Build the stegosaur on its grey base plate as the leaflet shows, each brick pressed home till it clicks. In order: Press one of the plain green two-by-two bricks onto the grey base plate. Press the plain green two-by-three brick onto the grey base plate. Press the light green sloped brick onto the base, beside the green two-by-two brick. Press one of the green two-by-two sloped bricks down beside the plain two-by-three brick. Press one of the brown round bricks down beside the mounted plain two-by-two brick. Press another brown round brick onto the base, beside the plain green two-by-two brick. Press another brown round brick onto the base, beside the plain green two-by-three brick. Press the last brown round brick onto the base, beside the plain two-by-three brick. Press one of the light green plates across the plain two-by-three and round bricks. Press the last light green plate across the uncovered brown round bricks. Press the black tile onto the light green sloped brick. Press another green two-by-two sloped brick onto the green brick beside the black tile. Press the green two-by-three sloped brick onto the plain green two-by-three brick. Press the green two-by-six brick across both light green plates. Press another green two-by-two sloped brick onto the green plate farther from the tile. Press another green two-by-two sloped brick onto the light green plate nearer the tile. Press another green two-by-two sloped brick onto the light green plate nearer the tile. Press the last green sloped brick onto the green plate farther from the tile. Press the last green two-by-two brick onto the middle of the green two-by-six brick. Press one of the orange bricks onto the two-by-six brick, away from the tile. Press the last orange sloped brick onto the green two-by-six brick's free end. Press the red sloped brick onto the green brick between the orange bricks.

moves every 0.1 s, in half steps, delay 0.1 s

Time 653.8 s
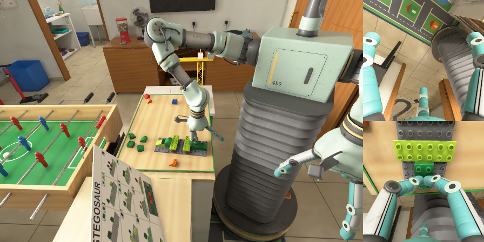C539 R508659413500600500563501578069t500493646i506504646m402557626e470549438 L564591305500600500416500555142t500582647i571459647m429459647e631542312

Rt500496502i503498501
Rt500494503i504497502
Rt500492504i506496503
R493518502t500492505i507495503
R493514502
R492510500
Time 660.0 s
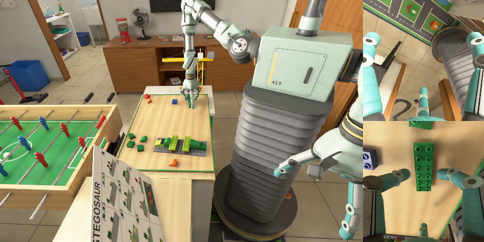C539 R504665509500600500589500455104t500467647i529517647m402557626e507539525 L564591305500600500416500555142t500582647i571459647m429459647e631542311

R500524497
hold
hold
hold
hold
hold
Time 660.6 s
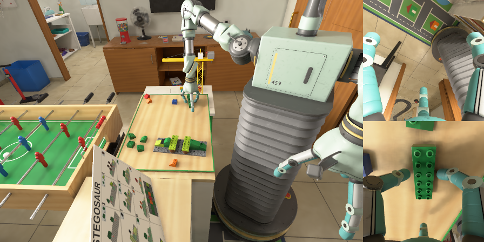C539 R504669509500600500589500455104t500467647i529517647m402557626e506543526 L564591305500600500416500554142t500582647i571459647m429459647e631542311

hold
R499498499
hold
hold
R500500497
hold
hold
Rt500509500i492495500
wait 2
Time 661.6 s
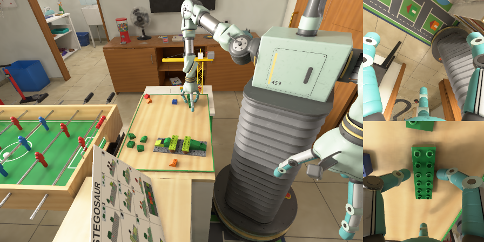C539 R504668510500600500589500455098t500471647i526515647m402557626e507542526 L564591305500600500416500555142t500582647i571459647m429459647e631542311

hold
Rt500504498i496498499
Rt500506497i495497499
Rt500507496i494496498
Ri494494498
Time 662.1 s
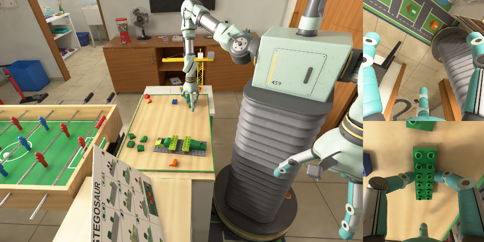C539 R504668510500600500589500455093t500476646i522514647m402557626e507542526 L564591305500600500416500555142t500582647i571459647m429459647e631542311

Rt500505499i494492497
Rt500504501i494490497
hold
hold
R499490499
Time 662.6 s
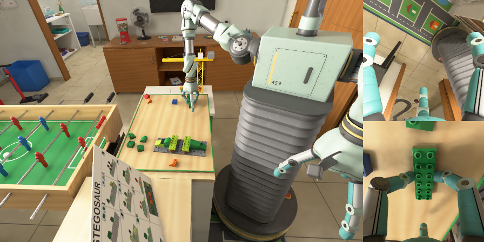C539 R504668509500600500589500455092t500476647i522513647m402557626e507542526 L564591305500600500416500555142t500582647i571459647m429459647e631542311

R499478499
R500464497e517456491
R498456496e517448485
R498458496e517450485
R498466496e518460490
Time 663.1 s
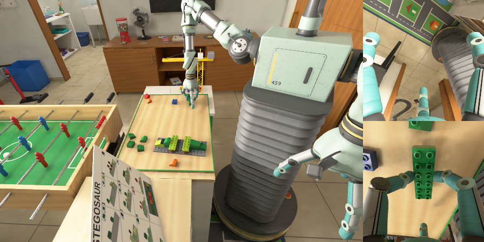C539 R504662510500600500589500455092t500475648i522513647m402557626e507537524 L564591305500600500416500555142t500582647i571459647m429459647e631542311

R498480496e517476497
Re516488504
hold
hold
hold
R489498479500490500500
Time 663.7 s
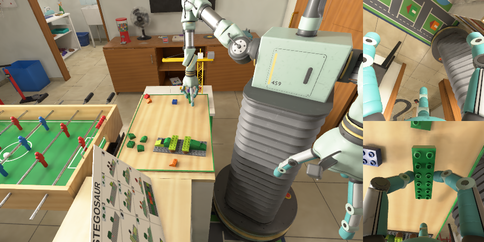C539 R504659509500600500589500455092t500475648i522513647m402557626e508532522 L564591305500600500416500555142t500582647i571459647m429459647e631542312

R479494458500482500500
R464490427500468500500e465494467
R453488404500460500500e451492453
R446484380499450499500e439492434
R444482364497444500500e439492428
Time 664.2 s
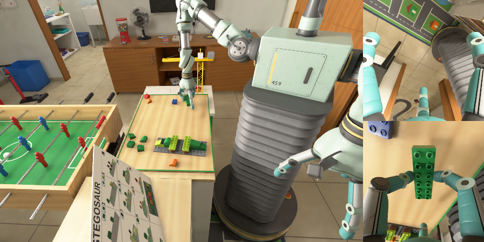C539 R497657495500600500597499476092t500475648i522513647m402557626e497531512 L564591305500600500416500554142t500582647i571459647m429459647e631542312

R448482354497440500500e441494422
R456482348497438500500e445498421
R464480345497438500500
R471480341497438500500
R481480339497438497500e457510426
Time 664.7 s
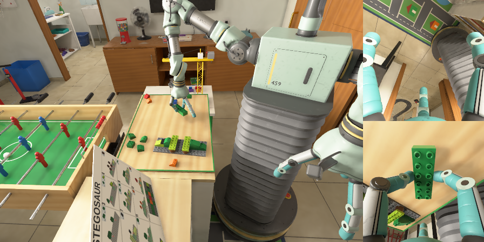C539 R489653467501600499599499517092t500475648i522513647m402557626e486531497 L564591305500600500416500555142t500582647i571459647m429459647e631542312

R487482339497438497500e458512416
R495482342497438497500e462506406
R503482343497440497500e469500396
R511484354497444497500e477494390
R516490369497450497500e487490391
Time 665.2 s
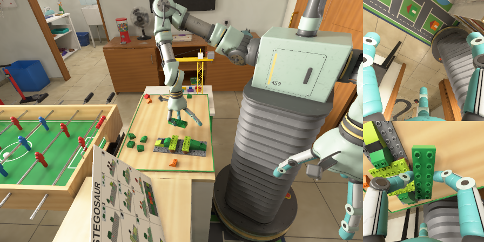C539 R488649431504600500579497561092t500475648i522513647m402557626e474535470 L564591305500600500416500555142t500582647i571459647m429459647e631542312

R515504396497460500500
R511518425497468500500
R507528455497480500500
R502532477499488499500
R500524492
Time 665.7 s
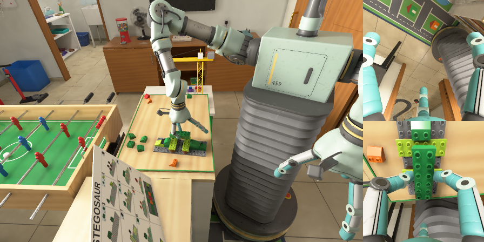C539 R490651417505600500564497577092t500475648i522513647m402557626e472536453 L564591305500600500416500555142t500582647i571459647m429459647e631542311

hold
hold
hold
R496504499496502499500
R493508499491502497500
R494514500491502497500
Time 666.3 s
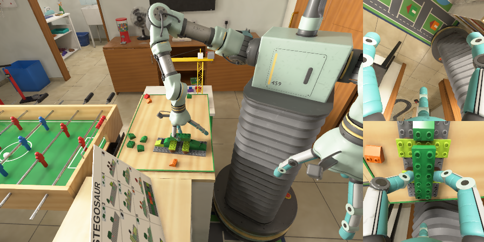C539 R490653416506600498563498578092t500475648i522513647m402557626e471539454 L564591305500600500416500555142t500582647i571459647m429459647e631542312

R496518499
R497518497
R498516496
R498512496
R497508497
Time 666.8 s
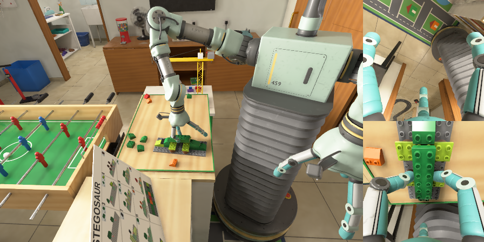C539 R490656417507600495564500577092t500475648i522513647m402557626e470542455 L564591305500600500416500555142t500582647i571459647m429459647e631542312

R494504497
hold
R496502499501500501500
R497504497502500504500
R498506496503500506500
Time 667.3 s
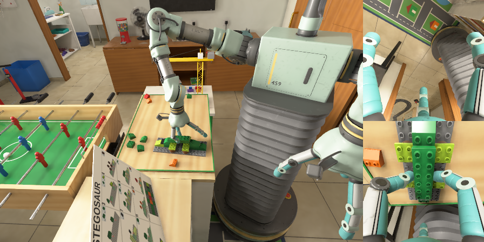C539 R489657417507600495564500577092t500475648i522513647m402557626e470542455 L564591305500600500416500555142t500582647i571459647m429459647e631542311

R500506494502500507500
R501504496502500507500
R500506497
R500508497
R500510497
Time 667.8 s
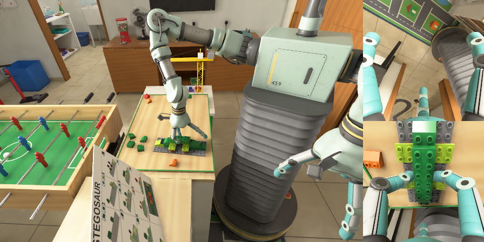C539 R489658417502600496564502577092t500475648i522513647m402557626e470543453 L564591305500600500416500555142t500582647i571459647m429459647e631542311

R500510497
R497510497
R498508496
R498506496
R498506496
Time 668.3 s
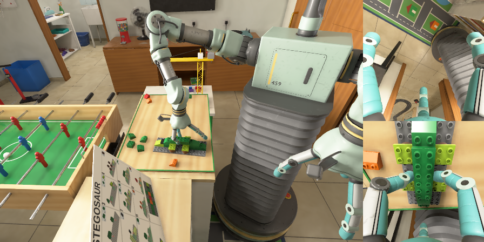C539 R489659417502600496564502577092t500475648i522513647m402557626e469544453 L564591305500600500416500555142t500582647i571459647m429459647e631542312

R497508494
hold
R498506496
Rt500499498i500499499
hold
Rt500499497
Rt500501498i498497499
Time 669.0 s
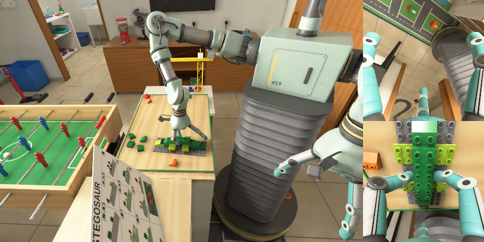C539 R489660416502600496564502577094t500474646i522513646m402557626e469545452 L564591305500600500416500555142t500582647i571459647m429459647e631542311

Rt500502500i497496500
Rt500504502i496495500
hold
Rt500493500i508504500
Rt500490497i508505498
Rt500493495
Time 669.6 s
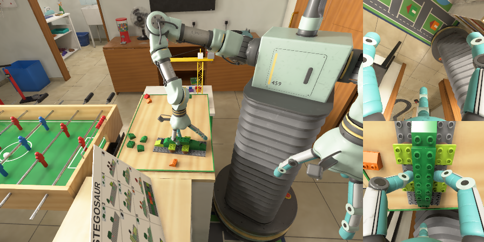C539 R489660416502600496564502577098t500471646i525514647m402557626e469545452 L564591305500600500416500555142t500582647i571459647m429459647e631542312

Rt500495499i505503499
Rt500499502i501501501
Rt500500503i500500501
Ri499499501
hold
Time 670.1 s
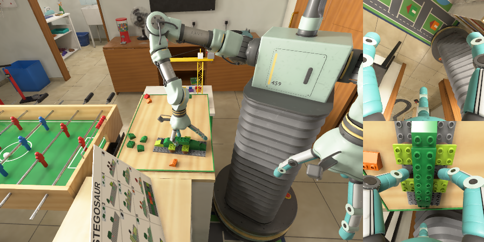C539 R489660416502600496564502577106t500465646i530518646m402557626e469545452 L564591305500600500416500555142t500582647i571459647m429459647e631542311

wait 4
R498504496
hold
hold
hold
R499490499
R499478499501500501500
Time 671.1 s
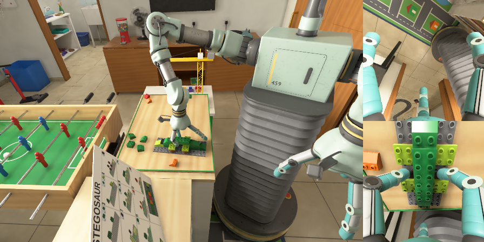C539 R489660416502600496564502577105t500466646i529517647m402557626e469545452 L564591305500600500416500555142t500582647i571459647m429459647e631542312

R499470499
R496468499503500503500e515462514
R491476497506500503500e513466504
R487486496507500504500
R489494497
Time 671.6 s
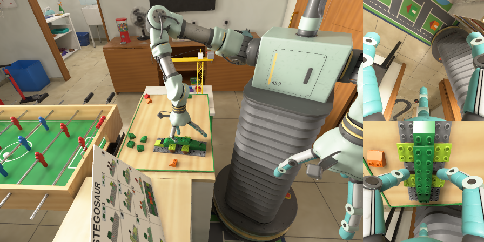C539 R489655417501600497564502577105t500466646i529517647m402557626e471540452 L564591305500600500416500555142t500582647i571459647m429459647e631542312

hold
hold
hold
hold
R498502496
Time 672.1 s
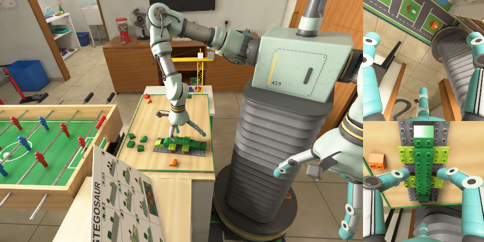C539 R488654417499600499564501577105t500466646i529517647m402557626e472538451 L564591305500600500416500555142t500582647i571459647m429459647e631542312

Rt500510503i493496502
Rt500507504
Rt500510503i493496502
Rt500515499i492495501
Rt500518497i491495500
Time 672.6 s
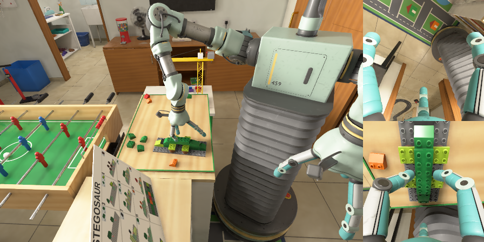C539 R488654417499600499564501577090t500479650i522513650m402557626e472538451 L564591305500600500416500555142t500582647i571459647m429459647e631542312

Ri490494498
Rt500506498i488493497
hold
hold
hold
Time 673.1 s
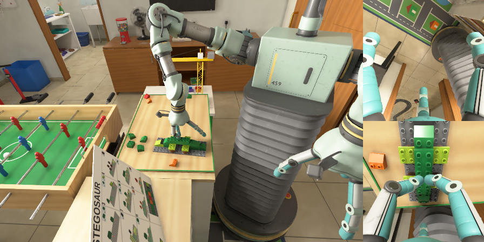C539 R488654417499600499564501577071t500492647i508504647m402557626e472538451 L564591305500600500416500555142t500582647i571459647m429459647e631542312

R500508497501500499500
R500514497
R500520497
R499524499501500499500
R500530500
R500538503
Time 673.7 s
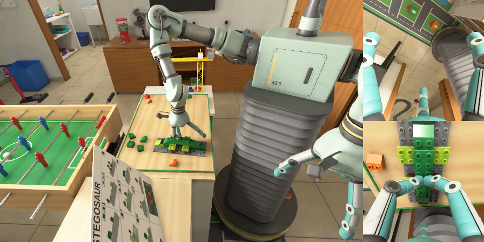C539 R488655417500600500564500577070t500492646i507505646m402557626e471540450 L564591305500600500416500555142t500582647i571459647m429459647e631542311

R499536504t500499501i501498500
R500532503i502499502
Rt500498502i503498503
R500530503t500497503i502496502
R499526501i501495502
R499520501t500497503i501494501
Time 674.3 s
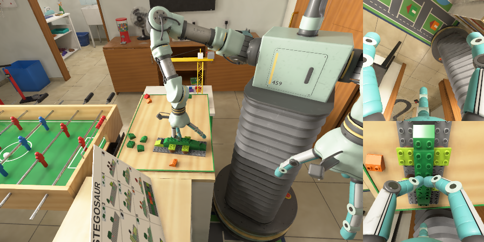C539 R488656417499600499564501577069t500493646i506504645m402557626e471541450 L565591305500600500416500555142t500582647i571459647m429459647e631542311

R499510499i501493502
R499500499
R498490496
R497482494t500500499i502502499
R498482496t500502498e509476520
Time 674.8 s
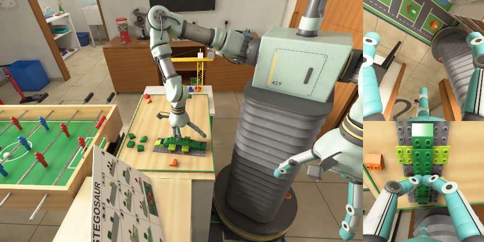C539 R488655417500600500564500577071t500489649i507501648m402557626e471539451 L564591305500600500416500555142t500582647i571459647m429459647e631542312

hold
hold
hold
R497502497
hold
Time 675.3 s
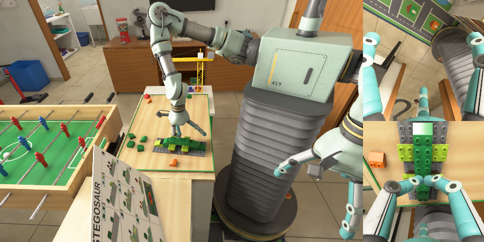C539 R488653417501600500564500577071t500492647i508505646m402557626e472537451 L564591305500600500416500555142t500582647i571459647m429459647e631542312

Rt500491498i507504499
hold
Rt500489499i507504499
Rt500484501i509505500
Rt500484502i510505501
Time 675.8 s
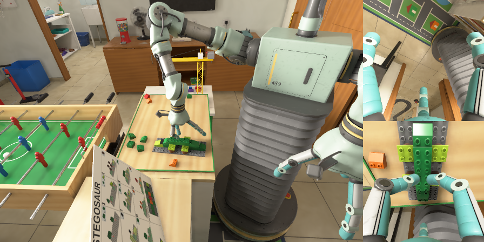C539 R488653417501600500564499577083t500481645i514509645m402557626e472537451 L564591305500600500416500555142t500582647i571459647m429459647e631542312

Ri511506501
Ri510506501
Rt500498500
hold
hold
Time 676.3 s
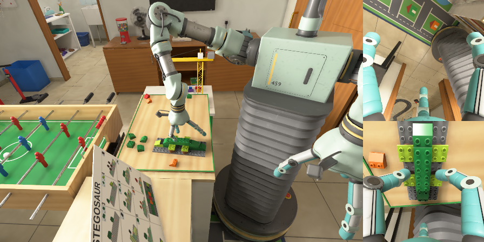C539 R488653417501600500564499577103t500467647i528516646m402557626e472537451 L564591305500600500416500555142t500582647i571459647m429459647e631542312

R498504517500514500500
R497504538500530500500
R497506558500546500500
R498506569500554500500
R497508585501566501500e508522631
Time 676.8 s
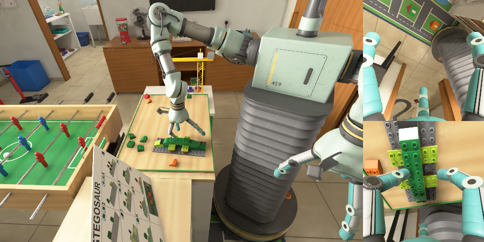C539 R488653422501600500574500568104t500466647i529517646m402557626e471539459 L564591305500600500416500555142t500582647i571459647m429459647e631542312

R499508598501574501500e520520642
R502510606501582501500e531512642
R505510609500584500500e542496625
R506512610501586499500e547480602
R506510610503586500500e550466583
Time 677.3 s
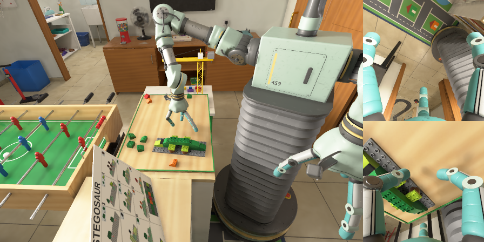C539 R487655444500600499598500519104t500466647i529517646m402557626e475543485 L564591305500600500416500555142t500582647i571459647m429459647e631542311

R506510610503588500500e552460571
R505508612501588501500e554458565
R505508614501588501500
R506508616503588500500
R509508616503588500500
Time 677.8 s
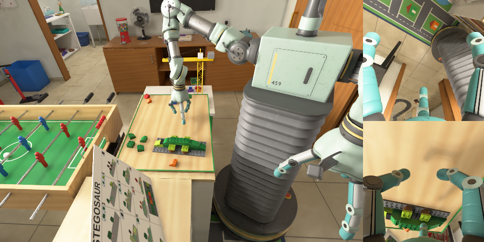C539 R489656471500600499587500450104t500466647i529517646m402557626e487536503 L564591305500600500416500554142t500582647i571459647m429459647e631542311

R510508614501586499500
R510508614501586499500
R510508614501586499500
R513508614503588500500
R513506614501588501500e575494566
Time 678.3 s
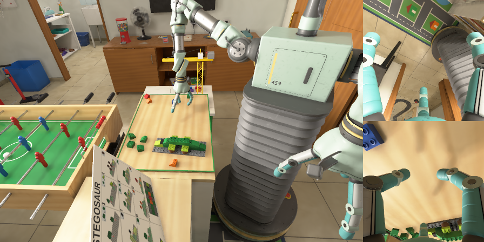C539 R491658493500600499545499411104t500466647i529517646m402557626e496533512 L564591305500600500416500555142t500582647i571459647m429459647e631542311

R516508614501588501500e570496557
R515508613500586500500e565498550
R519508606501582499500e551500537
R516506597501576499500e549502535
R512506577503562500500e546506535
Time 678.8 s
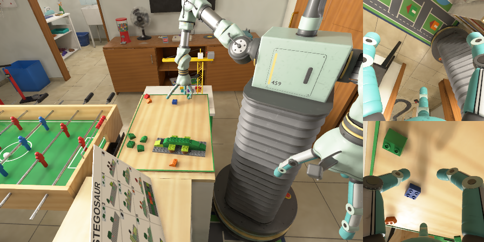C539 R494659518500600499482499402104t500466647i529517646m402557626e509533523 L564591305500600500416500554142t500582647i571459647m429459647e631542312

R510506559501548501500e553510539
R511504544500538500500e555516541
R511504538500532500500e556516539
R508502524500522500500e546514533
Re533512523
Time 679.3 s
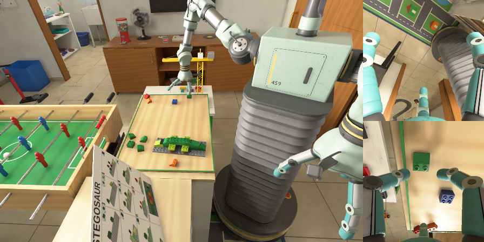C539 R497660533500600500447500415104t500466647i529517646m402557626e516534528 L564591305500600500416500555142t500582647i571459647m429459647e631542312

hold
hold
hold
hold
R503510489
